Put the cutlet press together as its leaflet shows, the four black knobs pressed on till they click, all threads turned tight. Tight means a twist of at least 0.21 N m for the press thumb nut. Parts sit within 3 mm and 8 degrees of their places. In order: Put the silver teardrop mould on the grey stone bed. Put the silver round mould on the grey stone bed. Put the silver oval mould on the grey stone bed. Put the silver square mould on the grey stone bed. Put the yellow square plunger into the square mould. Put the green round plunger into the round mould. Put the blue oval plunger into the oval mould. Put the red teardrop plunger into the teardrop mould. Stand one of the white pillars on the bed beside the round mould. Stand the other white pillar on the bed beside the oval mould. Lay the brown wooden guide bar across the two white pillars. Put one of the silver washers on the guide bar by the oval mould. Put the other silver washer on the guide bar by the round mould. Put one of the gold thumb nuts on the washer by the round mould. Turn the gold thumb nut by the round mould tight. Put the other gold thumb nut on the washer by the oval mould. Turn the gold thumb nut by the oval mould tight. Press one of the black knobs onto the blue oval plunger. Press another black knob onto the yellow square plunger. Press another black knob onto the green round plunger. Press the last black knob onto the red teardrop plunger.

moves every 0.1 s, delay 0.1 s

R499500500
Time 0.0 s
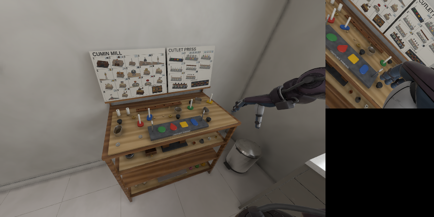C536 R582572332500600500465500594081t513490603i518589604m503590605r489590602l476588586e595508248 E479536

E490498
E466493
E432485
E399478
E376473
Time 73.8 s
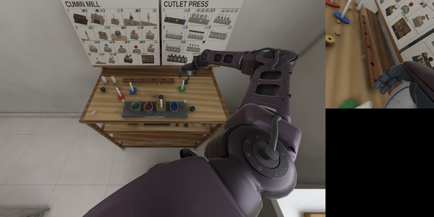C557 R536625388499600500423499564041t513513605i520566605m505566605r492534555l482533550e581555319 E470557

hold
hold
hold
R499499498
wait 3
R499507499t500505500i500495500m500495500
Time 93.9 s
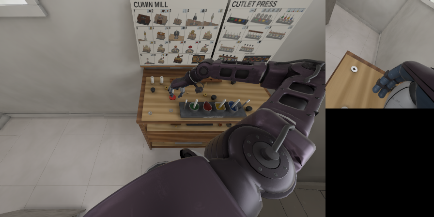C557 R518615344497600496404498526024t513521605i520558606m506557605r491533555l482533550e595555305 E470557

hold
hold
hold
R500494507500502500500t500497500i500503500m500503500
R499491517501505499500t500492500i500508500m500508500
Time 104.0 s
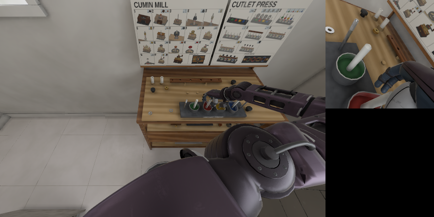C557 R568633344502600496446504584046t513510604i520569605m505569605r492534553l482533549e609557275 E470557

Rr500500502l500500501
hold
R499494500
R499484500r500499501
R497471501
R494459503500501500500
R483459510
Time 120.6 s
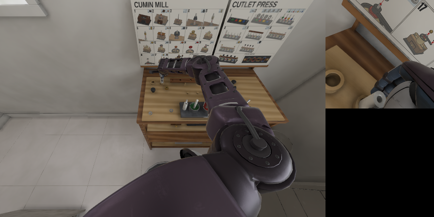C557 R501640404500600500500500600017t512521605i520551606m505549606r492534555l482533550e541568333 E470557

R500493498t502514496
R500483498t502513496i499493497m500493497r500500498l501500498
R505473496t501512497r500500498l501500498e514480502
R515468492r500500498e527476499
R527469486r500500498l500500498
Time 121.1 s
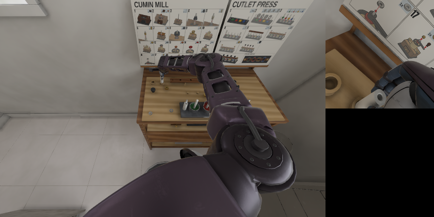C557 R502634403500600500500500600014t513524604i520552605m505549605r492534552l483533547e547562333 E470557

R538475480
R546481476m500494498r500500498l500500498
R551485473
R553486472
R554488472i499493498r500501498l500501498
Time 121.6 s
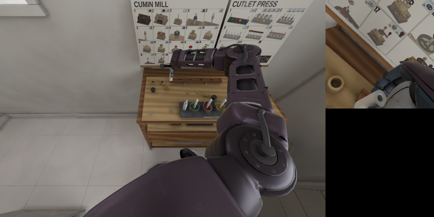C557 R522623393500600501500499600014t513523604i520552605m506549606r492534550l482533545e572556325 E470557

R554488472
R555488472
R555488472
R555488472t501513497m499494497r499501499l500501500
R554489472
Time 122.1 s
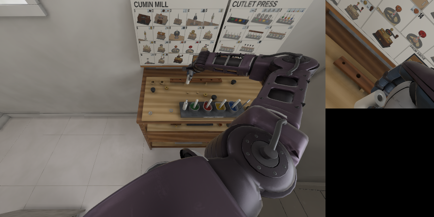C557 R548618380499600501500499600014t513523604i521552605m506549606r492535548l482534543e594555306 E470557

R553489472
R553489473e526505451
R553489473e522506453
R553489473e518507453
R553488473e514503456
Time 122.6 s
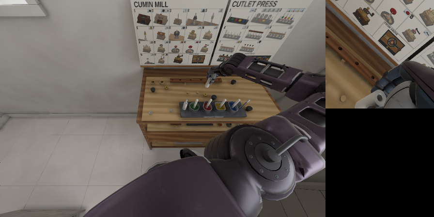C557 R575612367499600500500500600014t513524605i521552605m505548605r491536547l482535543e607556282 E470557

R554488473e511502457
R554488473e508502459
R553489473e505503465
R553490473e503503468
R553492473
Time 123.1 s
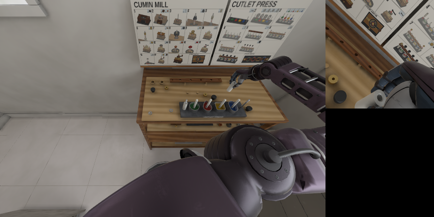C557 R601607354499600500500500600014t513524605i521552605m505548605r491536547l482535543e610558263 E470557

R552496474
R543504478
R530513485
R516515492
hold
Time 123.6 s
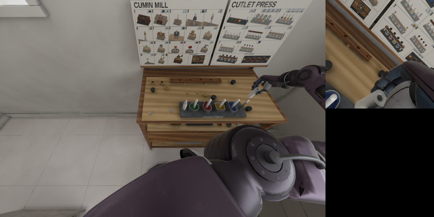C557 R622609344499600500500500600014t513524605i521552605m505548605r491536547l482535543e610560255 E470557

R499502500500500499500
hold
hold
Rt502513496m500495498
hold
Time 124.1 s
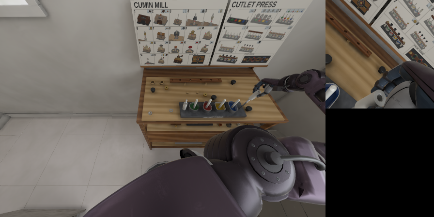C557 R623610343500600500500500600014t513524605i521552605m505548605r491536547l482535543e610560255 E470557

hold
R497499502t502512497l500500499
Rt501509498i498494499m500497499
hold
hold
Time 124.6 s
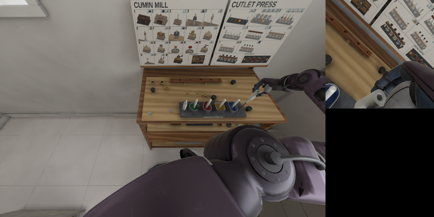C557 R623610344500600500500500600014t514524604i520552606m505548606r491536547l481535543e610560256 E470557

Ri499493498l500500501
hold
R499501500500500501500
R499503500500500503500
R499507500500500504500
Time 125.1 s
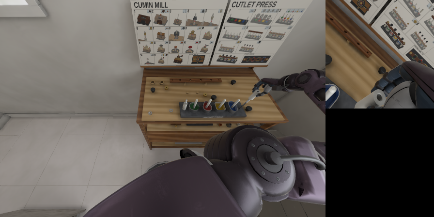C557 R623611344499600500500500600015t514523605i520552606m505549606r491536547l481535543e610561256 E470557

R499510500
R499516500
R498522500
R498527500
R498529500e498515505
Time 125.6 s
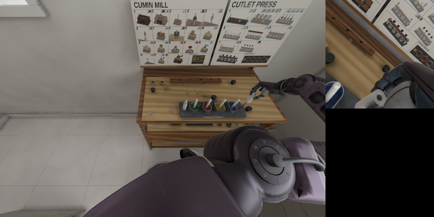C557 R623618344496600500500500600015t514523605i520552606m505549606r491536547l481535543e610564257 E470557

R499529500
R498529500
R498527500t499509498l501500500
R498524500
R499516500t500510497
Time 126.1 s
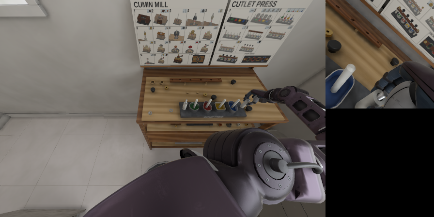C557 R623631344496600500500500600015t514523605i520552606m505549606r491536547l481535543e609569259 E470557

Ri499494498
R498501500
R498500500t501509498
hold
Rt501506499i499496499m500498499
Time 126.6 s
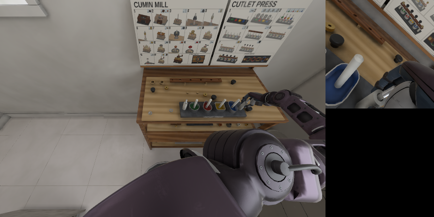C557 R623635344496600501500499600015t513523604i520552606m505549606r491536547l482535543e609571260 E470557

Rt500502500i500499500m500499500
Rt500499500i500502500m500502500
Rt500497500i500504500m500504500
Rt500494500i500508500m500509500r500500501l500500501
Rt500482499i500518499m500523499r500500503
Rt500487499i500515499m500519499r500499503l500498504
Rt500492499m500512499r500498505l500499503
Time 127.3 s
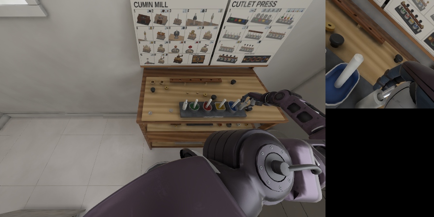C557 R623635344496600500500500600046t513509604i520568605m505568605r491535549l481534545e608571260 E470557

Rt500499500l501498503
Rr500500503l501499503
R499496500r500500502
R498485501
R497471502r500500502l500500501
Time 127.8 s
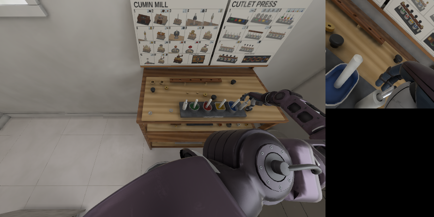C557 R623635344496600500500500600050t513508604i520571605m505571605r491534554l482532549e609571259 E470557

R494455504
R490447509
R483446516e503480508
R475452525500500499500e501486516
R466466534e500487528
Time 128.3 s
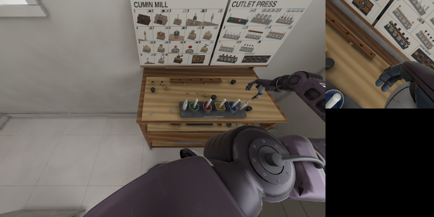C557 R617610350496600501500499600050t513508604i520571605m505571605r491534555l482532550e610560261 E470557

R460481541e497489537
R457498543e494494544
R457507544500500499500e491495546
R458517543
R458521542
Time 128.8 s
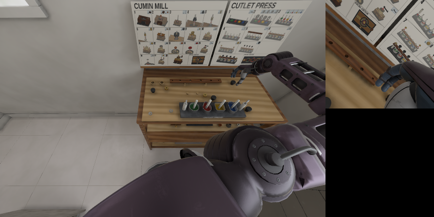C557 R598609370498600500500500600050t513508604i520571605m505571605r491534555l482532550e607557281 E470557

R459524540
R460526539501500499500
R461528539
R461527540500500499500
R461528540500500499500
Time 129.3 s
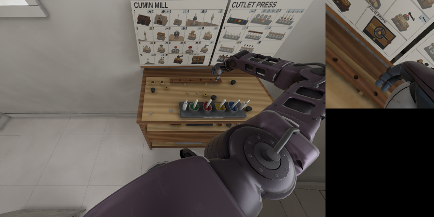C557 R579622390498600500500500600050t513508604i520571605m505571605r491534555l482532550e595555305 E470557

R461529539
R464532536501500499500
R469533530
R479532521
R488526512501501499500
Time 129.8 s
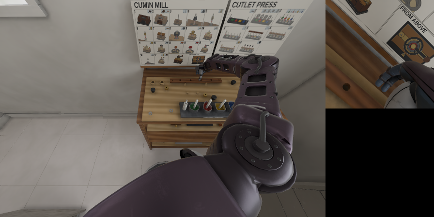C557 R563638406499600499500501600050t513508604i520571605m505571605r491534555l482532550e573563323 E470557

R497515504
hold
hold
hold
hold
hold
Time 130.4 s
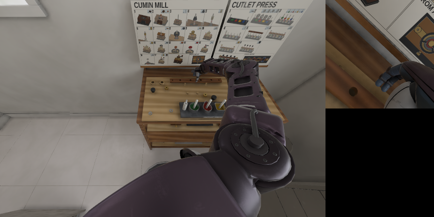C557 R563642407500600500501500600050t513508604i520571605m505571605r491534555l482532550e569567325 E470557

hold
R500498496
hold
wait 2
R500504498
R500510498500499500500
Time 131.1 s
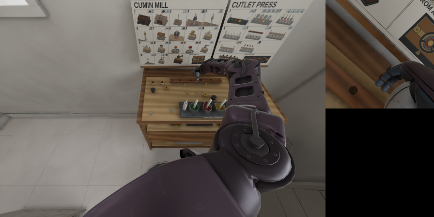C557 R563642407500600500500500600050t513508604i520571605m505571605r491534555l482532550e570566325 E470557

R500513498
R499512498
R500508498
hold
hold
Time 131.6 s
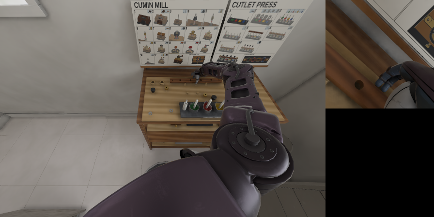C557 R563647407500600500500500600050t513508604i520571605m505571605r491534555l482532550e568571325 E470557

hold
Rt500506500i500494500m500495500
hold
Rm500495500
Rt500504500i500495500m500495500
Rt500504500i500495500m500495500
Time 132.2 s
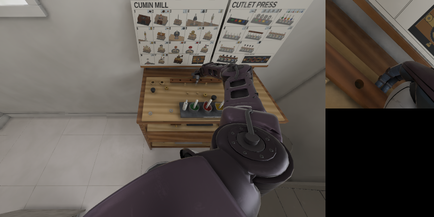C557 R563647407500600500500500600040t513514604i520565605m505566605r491534555l482532550e567571325 E470557

Rm500495500
Rt500504500i500496500m500495500
Rt500502500i499500500m500499500
Rt500508499i499498500m500498499r500500499
Rt501514497i499495499m500495498r500500497l501501498
Rt501515497i500493499m500494498
Rt501515497i500491499m500492498
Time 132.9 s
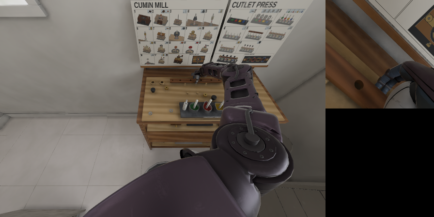C557 R563647407500600500500500600032t513517604i520562605m505562605r491534554l482533549e567571325 E470557

Rr500500498l501500498
Rm500492498r500500498
Ri499492498r500500498l500500498
Rr500500498l501499501
hold
hold
hold
Rl501499501
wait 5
R499488497
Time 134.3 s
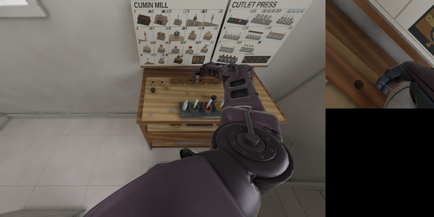C557 R563647407500600500500500600031t513517604i520561605m506561605r491534550l483531548e567571325 E470557

R500477493
R503468483
R506468470
R509469459
R510471452
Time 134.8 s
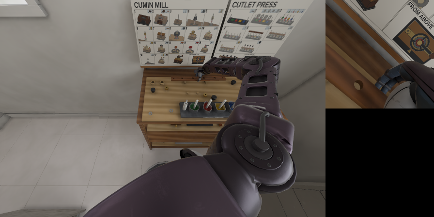C557 R565635398500600500500500600031t513517604i520561605m506561605r491534550l483531548e583559317 E470557

R511474448
R512475445
R512476444e537500446
R512476444e532507443
R512477444
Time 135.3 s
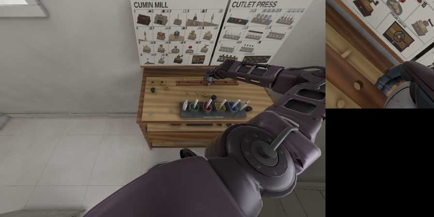C557 R571622372500600501500499600031t513517605i520561605m506561605r491534550l483531548e603556293 E470557

R512478444
R512482444
R512487447
R509499459
R505509474
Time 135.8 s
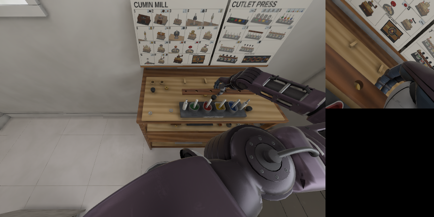C557 R577615347500600501500499600031t513517605i520561605m506561605r491534550l483531548e610558266 E470557

R502511488
hold
hold
hold
hold
hold
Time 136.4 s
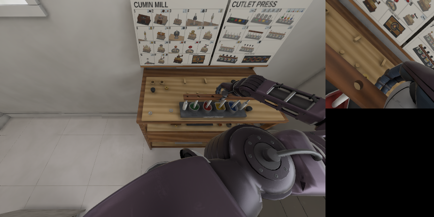C557 R578618344500600500500500600031t513517605i520561605m506561605r491534550l483531548e610558263 E470557

R498500501
Re500503500
R498500501
hold
R499500500
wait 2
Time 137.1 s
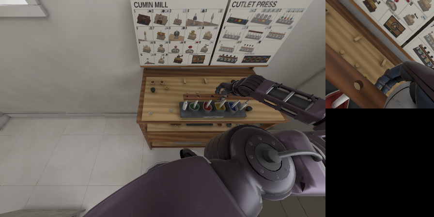C557 R578618345500600500500500600031t513517605i520561605m506561605r491534550l483531548e610559264 E470557

R499502499
R499504498500501499500
R500505497
R499505497
R499503498499500500500
hold
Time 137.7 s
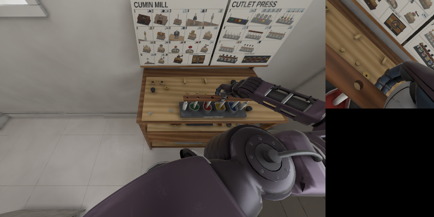C557 R578620344500600500500500600031t513517605i520561605m506561605r491534550l483531548e610559263 E470557

hold
hold
R499501500
R499503500
R499505500
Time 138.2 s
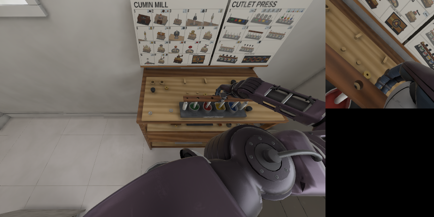C557 R578621343500600499500501600031t513517605i520561605m506561605r491534550l483531548e610559264 E470557

R498505500
R498503500
hold
R499500500
hold
hold
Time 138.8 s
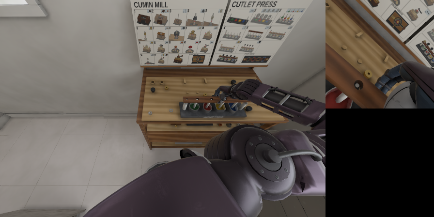C557 R578623343500600499500501600031t513517605i520561605m506561605r491534550l483531548e610559264 E470557

R498507500
R498514500
R499519500
R500518500
R499511500
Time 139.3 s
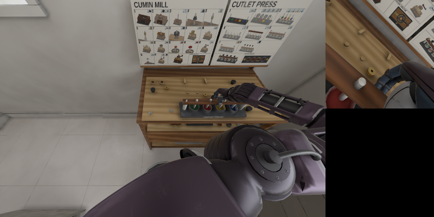C557 R578629343500600499500501600031t513517605i520561605m506561605r491534550l483531548e610561266 E470557

R498504500
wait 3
Rt501514497i499494499l500500501
Rt500505500i499503501m499490496
Rt500493502i497515502m499478480r500500501l500500502
Rt500481501i495524500m499475466r500499502l500500501
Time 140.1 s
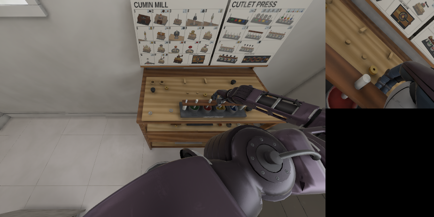C557 R578630344500600499500501600035t512514605i519565606m504559603r491534550l483531549e610561267 E470557

Rt501479499i495524497m501477461r500498503l500501501
Rt501484498i495515496m503483466r500499503
Rt500489497i497506498m501490473
Rt500493498m501493475
Rm501495475r500501501l500501501
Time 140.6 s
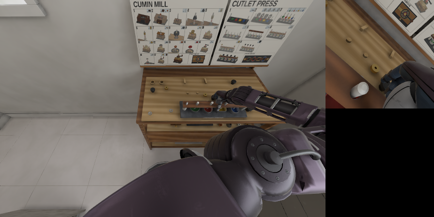C557 R578632343500600498500502600064t513489603i513588604m504542581r492533553l482532550e609561266 E470557

Rm501496474
Rm501497473r500501502
Rt500502501m501499473r500501502
Rt500504501m501499473r500500501
Rt500506502m502499475
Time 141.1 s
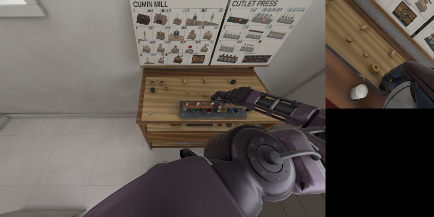C557 R578633343499600498500502600067t513484601i513589604m504538578r492534555l482533551e609561265 E470557

Rt499506502m502500473
R497488499t499510503i500495501m501499477
R494480499t499509503i500489497m501499482e501499496
R489470499501499498500i500489496m501499483
R473467498500496498500i500486486m501498483
R455470498500493499500i500489489
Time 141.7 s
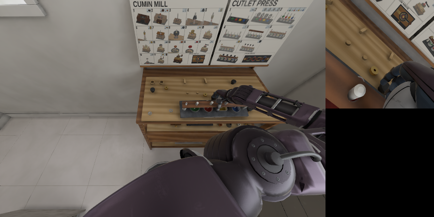C557 R575627343500600500499500600056t512490603i513577601m505540579r492534556l482533551e609561265 E470557

R443485496499491499500i500490492m500499494
R439496500499490500500t500505501i500501502l500500499
R438502501499490500500t500511501i500498500m500500498r500500499l500500498
R438502500500490500500t501504498i501496499m500500499r500501500l500500499
R438506498500490500500t500506493i500499497r500501500
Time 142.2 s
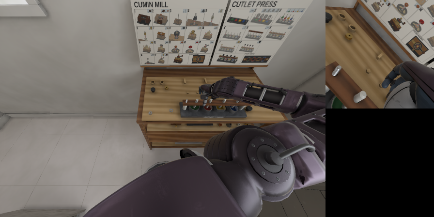C557 R548621343500600500484500599039t512500605i513567593m505537562r492534555l482533549e605558286 E470557

R439511498500490500500t500507487i500497499m500500501r500500501l500500501
R442521499500491500500t500510487
R447531500500492501500t500509491
R458542499500493501500t500505498i500499500
R471547498500495501500t500501500i501496499m500500499r500500499l501500499e463518532
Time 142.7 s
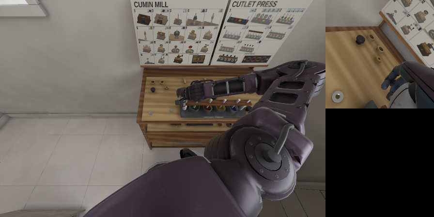C557 R521630343500600500469500595025t513512591i513563592m505537562r492534556l482533550e587557314 E470557

R484544498t500501500i500499500m500499500l501500500e476522518
R493535499t500502498i500498499m500500499e488522507
R499519499501499500500t500506498i500496499m500500498r500500498l500500499
R500507499t501502499i500502500m500501500r500500501l500500501
R500500499500500500500m500500501r500500501
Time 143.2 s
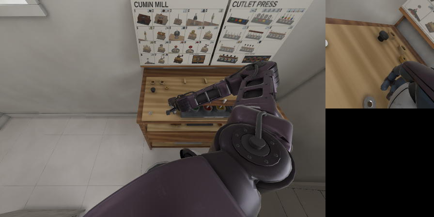C557 R515647343500600500465500594019t513516590i514559590m505537561r492534554l482533549e579565319 E470557

Rr500500501l500500501
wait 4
R500499500
hold
hold
hold
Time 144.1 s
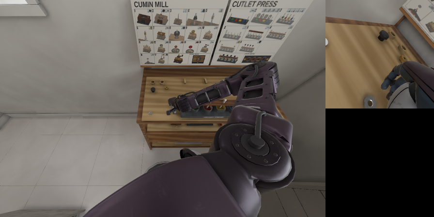C557 R515647343500600500466500594021t514516590i514563591m505537562r492534556l482533550e580564319 E470557

R500506499
R500512499
R500515499
R500514499
R499509499
hold
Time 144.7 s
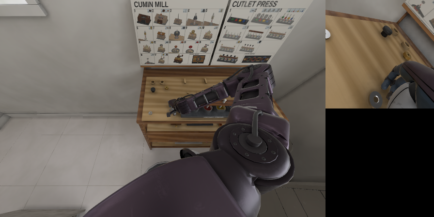C557 R516653343500600500466500594021t514516590i514563591m505537562r492534556l482533550e578567320 E470557

hold
Rt500505500i500496501
hold
hold
Ri500495500
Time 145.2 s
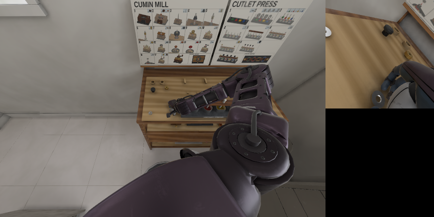C557 R516653343500600500466500594017t514520590i514561591m505537562r492534556l482533550e578568320 E470557

R500501498t500501500
Rt500501500i500495500
Rt500497500i501495500
hold
Ri501495500
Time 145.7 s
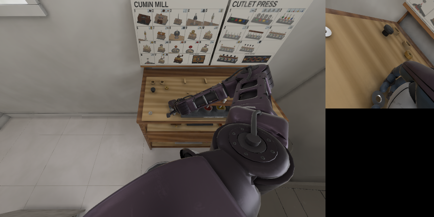C557 R516653343500600500466500594014t514519590i515556591m505537562r492534556l482533550e578568320 E470557

hold
Ri500496500
Ri500496500
Ri500496501
Ri500500501
Rt500503500i500499500m500500499r500500499l500500499
